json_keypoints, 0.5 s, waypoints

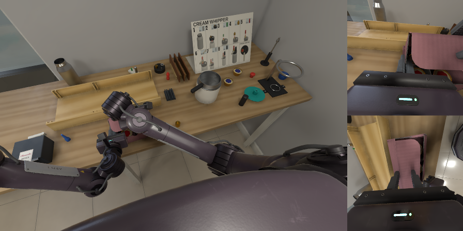R 514 49 1029, 42 1 -91, -91 -2 -42, 33. L 533 136 951, 94 1 -33, 0 -100 -2, 1. Base. Head -18 56. Camera 123 -21 1568, 53 -17 -83, -31 -95 0
{"right": {"points": [463.2, 48.2, 1137.5, 537.6, 49.6, 1039.8, 490.0, 48.7, 1017.6]}, "left": {"points": [419.6, 134.3, 991.3, 532.7, 124.8, 951.1, 532.6, 146.3, 951.5]}, "base": [0.0, 0.0, 0.000], "head": [-0.315, 0.979]}

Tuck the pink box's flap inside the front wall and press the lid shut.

{"right": {"points": [485.8, 49.0, 1122.0, 556.5, 50.4, 1022.5, 516.2, 49.6, 1003.8]}, "left": {"points": [418.3, 134.6, 990.8, 531.8, 124.1, 951.6, 531.7, 146.8, 951.9]}, "base": [0.2, -0.1, 0.000]}
